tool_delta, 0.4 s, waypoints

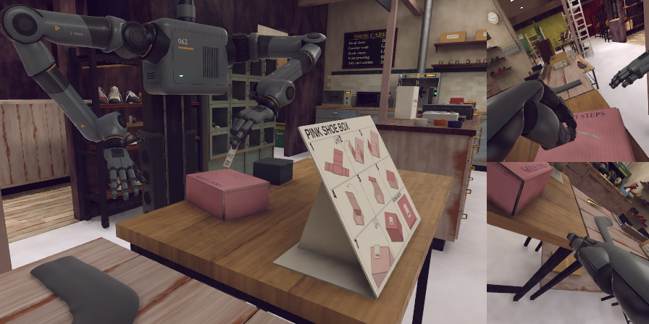R -349 295 953, 1 100 -1, 43 -1 -90, 28, tips 58 103 74, 33 142 97, 6 153 101, -22 144 97. L -18 144 960, -38 93 -5, 47 23 85, 4, tips 15 -40 123, 24 -47 119, 6 -73 125, -19 -121 116. Base. Camera 1119, 0 20 98, 100 -1 0

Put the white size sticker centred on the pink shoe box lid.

R500500500500500500501t500500500i500500500m500500500r500499501 L499453522506497466496t504484494i499512493m500500500r500500500 B500500500
